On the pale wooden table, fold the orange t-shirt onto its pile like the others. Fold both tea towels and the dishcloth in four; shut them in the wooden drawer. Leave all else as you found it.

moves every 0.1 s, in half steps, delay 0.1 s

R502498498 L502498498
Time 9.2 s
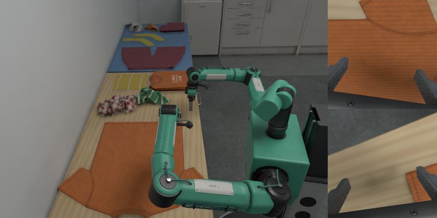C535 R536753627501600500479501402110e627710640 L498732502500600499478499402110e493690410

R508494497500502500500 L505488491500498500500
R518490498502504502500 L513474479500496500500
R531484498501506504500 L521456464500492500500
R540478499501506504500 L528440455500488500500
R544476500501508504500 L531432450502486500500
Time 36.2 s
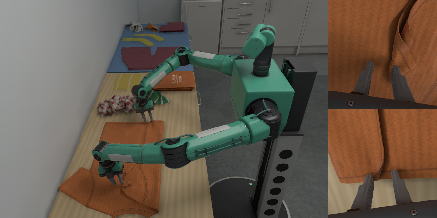C535 R466771615519598499402519503030e525686670 L434770487520598500598480497030e505687451

R454484500501500520500 L452482500499500520500
R456478500500500516507e491488489 L460476499500500516507
R464470501500500512500 L472466500500500512500
R470460500501500510500 L482458500501500510500
R478452499499500508500 L492454501499500508500
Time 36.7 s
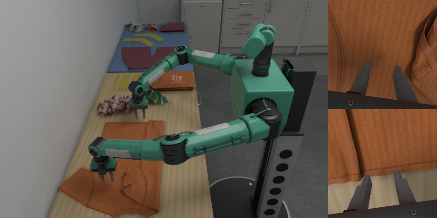C535 R454766615504600500400504503037e524683669 L423764487505600500600495497037e504684453

R486450500499500504503 L496454499499500506503
R488448500499500504500 L498452500
R490454499 L500460498502500502500
R496466499502500502500 L500470500
R498478500 L502482500500500502500e497486510
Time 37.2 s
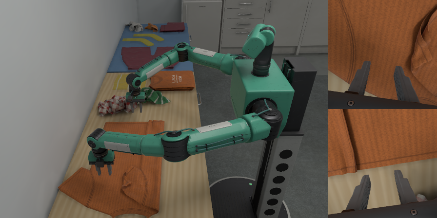C535 R450753615500600499400500503040e524679669 L421753487500600500600500497040e505678450

Re495492493 L504492501e497494510
hold
hold
L502498498
hold
hold
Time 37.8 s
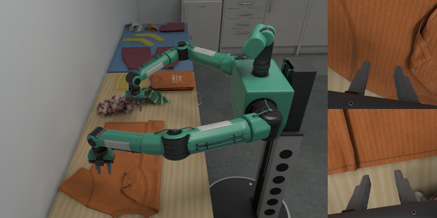C535 R449752615500600500400500502040e524677669 L421752487500600500600500497040e505676450

hold
L504496499
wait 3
B503500500
B510500500
L500500500 B520500500
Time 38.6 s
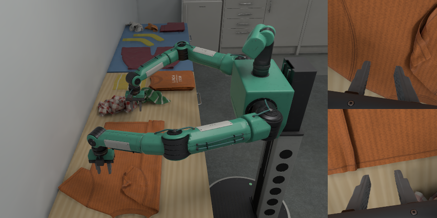C535 R449751615500600500400500502040e523677669 L421751487500600500600500497040e505675449

B531500500
B539500501
B544500501
B547500501
B546500500
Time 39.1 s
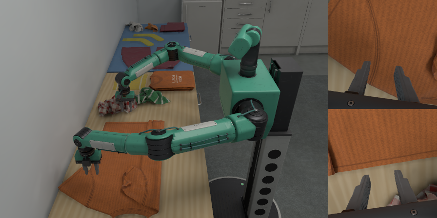C535 R432752615500600500400500502040e506677669 L404752487500600500600500498040e487676450

B543500500
B538500500
B529500501
B519500501
B509500500
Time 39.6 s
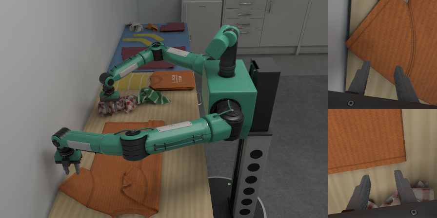C535 R410752616500600500400500502040e485676670 L382752488500600500600500498040e466675450

hold
hold
hold
hold
R496516499 L498516500500500500503
